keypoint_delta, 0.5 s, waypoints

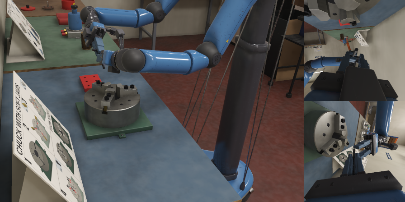R -172 442 1158, 33 39 -86, 45 -87 -23, 7. L -149 448 1106, -51 33 79, -85 -30 -43, 30. Base. Camera 685, 3 49 87, 100 -6 0

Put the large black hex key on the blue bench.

R500500500504493498497506501 L497502505526509512475490487 B500500500
